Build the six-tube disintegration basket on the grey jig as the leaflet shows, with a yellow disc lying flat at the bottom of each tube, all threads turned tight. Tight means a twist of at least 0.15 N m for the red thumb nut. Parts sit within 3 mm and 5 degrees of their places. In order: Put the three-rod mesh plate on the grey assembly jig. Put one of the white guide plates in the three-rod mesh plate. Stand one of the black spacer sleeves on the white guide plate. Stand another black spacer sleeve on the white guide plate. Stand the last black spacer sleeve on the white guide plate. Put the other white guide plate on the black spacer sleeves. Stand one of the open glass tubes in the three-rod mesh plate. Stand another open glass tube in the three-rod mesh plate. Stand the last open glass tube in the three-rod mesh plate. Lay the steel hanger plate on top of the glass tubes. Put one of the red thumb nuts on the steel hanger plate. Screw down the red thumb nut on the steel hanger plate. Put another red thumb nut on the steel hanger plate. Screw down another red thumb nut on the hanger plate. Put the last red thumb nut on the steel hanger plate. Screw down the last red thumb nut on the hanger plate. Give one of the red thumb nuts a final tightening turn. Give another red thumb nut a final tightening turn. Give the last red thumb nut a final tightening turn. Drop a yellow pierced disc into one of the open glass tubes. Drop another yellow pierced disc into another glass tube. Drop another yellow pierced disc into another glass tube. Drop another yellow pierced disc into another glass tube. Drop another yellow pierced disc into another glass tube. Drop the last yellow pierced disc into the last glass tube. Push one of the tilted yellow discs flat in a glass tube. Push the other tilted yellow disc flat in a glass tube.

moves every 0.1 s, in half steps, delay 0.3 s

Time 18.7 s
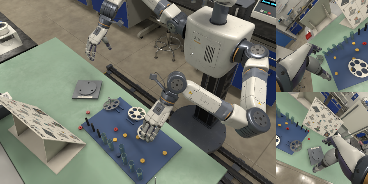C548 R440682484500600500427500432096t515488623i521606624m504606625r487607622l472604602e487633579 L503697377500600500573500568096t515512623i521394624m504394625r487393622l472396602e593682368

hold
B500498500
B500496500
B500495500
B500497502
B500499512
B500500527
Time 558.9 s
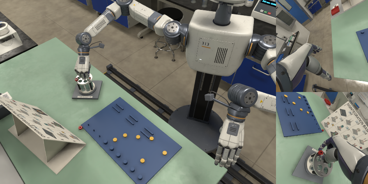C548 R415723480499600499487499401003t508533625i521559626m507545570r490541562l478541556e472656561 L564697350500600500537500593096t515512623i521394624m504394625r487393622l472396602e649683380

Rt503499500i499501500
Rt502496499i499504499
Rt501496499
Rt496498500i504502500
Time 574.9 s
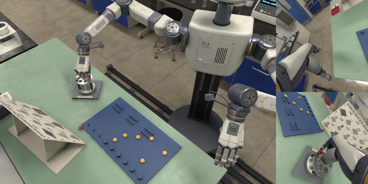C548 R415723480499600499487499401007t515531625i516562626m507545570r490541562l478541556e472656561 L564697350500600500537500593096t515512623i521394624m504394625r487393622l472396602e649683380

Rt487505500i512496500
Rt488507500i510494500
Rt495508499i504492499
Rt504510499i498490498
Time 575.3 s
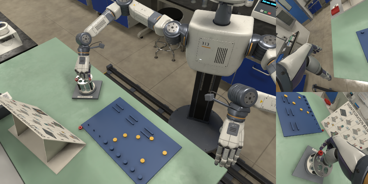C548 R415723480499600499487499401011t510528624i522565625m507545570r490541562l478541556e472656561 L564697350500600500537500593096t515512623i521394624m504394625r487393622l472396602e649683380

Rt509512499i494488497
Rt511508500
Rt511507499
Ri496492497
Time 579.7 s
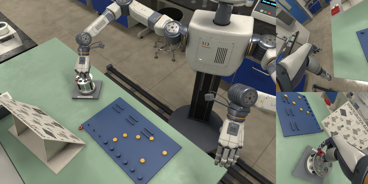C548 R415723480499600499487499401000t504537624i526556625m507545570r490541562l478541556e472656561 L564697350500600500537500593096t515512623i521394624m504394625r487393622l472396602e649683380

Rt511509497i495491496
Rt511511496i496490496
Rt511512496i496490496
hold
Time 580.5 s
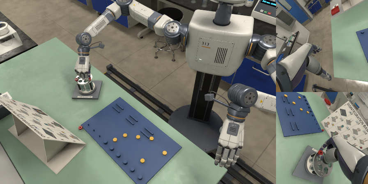C548 R415723480499600499487499401005t513532625i517560625m507545570r490541562l478541556e472656561 L564697350500600500537500593096t515512623i521394624m504394625r487393622l472396602e649683380

Rt498497500i502503500
Rt492500500i507500500
Rt487504500i511496500
Rt487507500i511494500
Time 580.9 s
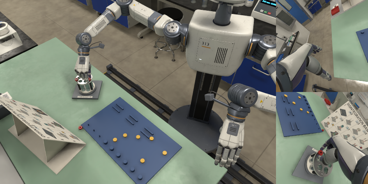C548 R415723480499600499487499401011t516529624i515565626m507545570r490541562l478541556e472656561 L564697350500600500537500593096t515512623i521394624m504394625r487393622l472396602e649683380

Rt494508500i506493499
Rt503510499i499491498
Rt509512499i494488497
Rt510511498i494488497
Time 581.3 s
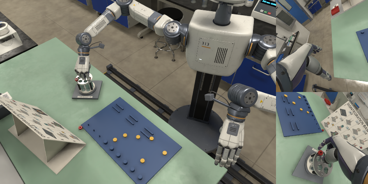C548 R415723480499600499487499401003t501534624i529559626m507545570r490541562l478541556e472656561 L564697350500600500537500593096t515512623i521394624m504394625r487393622l472396602e649683380

Rt510507499i495492497
Rt511507498
Rt511508498i496492496
Rt512509497i496491496
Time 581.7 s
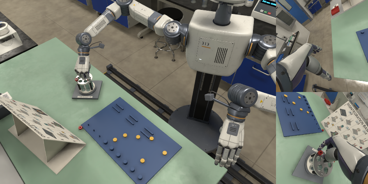C548 R415723480499600499487499401000t504537625i526556626m507545570r490541562l478541556e472656561 L564697350500600500537500593096t515512623i521394624m504394625r487393622l472396602e649683380

Ri495491496
Rt511511496i495490496
Rt511512496
hold
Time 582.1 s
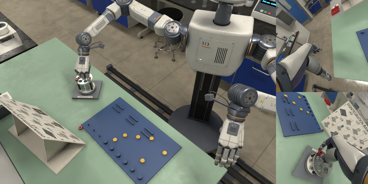C548 R415723480499600499487499401002t507534624i522558626m507545570r490541562l478541556e472656561 L564697350500600500537500593096t515512623i521394624m504394625r487393622l472396602e649683380

Ri500488496
Rt503499500i498502500
Rt502496500i499505500
Rt500496500
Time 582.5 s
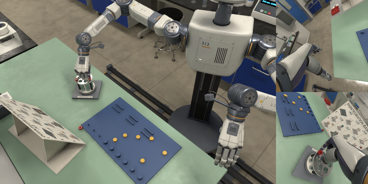C548 R415723480499600499487499401005t514532625i516560626m507545570r490541562l478541556e472656561 L564697350500600500537500593096t515512623i521394624m504394625r487393622l472396602e649683380

Rt495498499i505502499
Rt489502500i510498500
Rt487506500i512495500
Rt491508500i508493500
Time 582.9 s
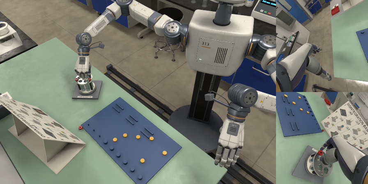C548 R415723480499600499487499401011t514528624i516565625m507545570r490541562l478541556e472656561 L564697350500600500537500593096t515512623i521394624m504394625r487393622l472396602e649683380

Rt500509499i502492499
Rt507511498i496489497
Rt510512498i494488496
Rt511507499i495492497
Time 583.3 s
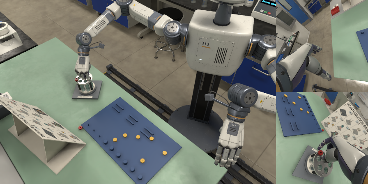C548 R415723480499600499487499401002t501534625i528559625m507545570r490541562l478541556e472656561 L564697350500600500537500593096t515512623i521394624m504394625r487393622l472396602e649683380

hold
Rt511508498i496492497
Ri495491496
Rt510510497
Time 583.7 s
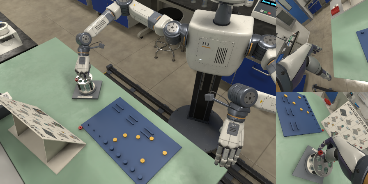C548 R415723480499600499487499401000t505536624i525557625m507545570r490541562l478541556e472656561 L564697350500600500537500593096t515512623i521394624m504394625r487393622l472396602e649683380

Rt510511496i495490496
Rt510512496
Rt509513495
Ri500488496
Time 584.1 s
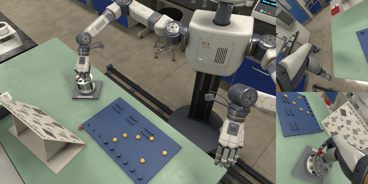C548 R415723480499600499487499401003t509534625i521559626m507545570r490541562l478541556e472656561 L564697350500600500537500593096t515512623i521394624m504394625r487393622l472396602e649683380

Rt503499499i499501500
Rt502496500i498504500
Ri499505500
Rt497498500i503503500
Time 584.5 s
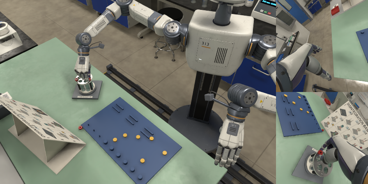C548 R415723480499600499487499401006t515532624i516561626m507545570r490541562l478541556e472656561 L564697350500600500537500593096t515512623i521394624m504394625r487393622l472396602e649683380

Rt490500500i508500500
Rt487504500i512496500
Rt488506500i510494500
Rt496508500i504493499
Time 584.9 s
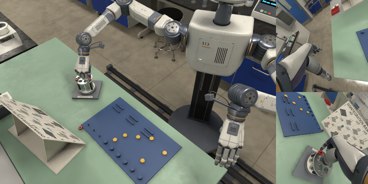C548 R415723480499600499487499401011t514529624i517565626m507545570r490541562l478541556e472656561 L564697350500600500537500593096t515512623i521394624m504394625r487393622l472396602e649683380

Rt504510499i497490498
Rt510512498i494488496
Rt511508499i495491497
Ri496492497
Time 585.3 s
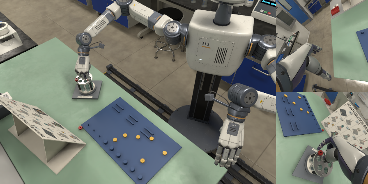C548 R415723480499600499487499401001t502535624i528558625m507545570r490541562l478541556e472656561 L564697350500600500537500593096t515512623i521394624m504394625r487393622l472396602e649683380

Rt510507498
Rt511508498i496492497
Rt511509497i495491496
Rt511510497i495491496
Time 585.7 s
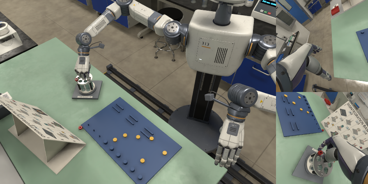C548 R415723480499600499487499401000t505536625i525557625m507545570r490541562l478541556e472656561 L564697350500600500537500593096t515512623i521394624m504394625r487393622l472396602e649683380

Rt511511496i496490496
Rt510513496i497489496
hold
Rt504500499i498501500
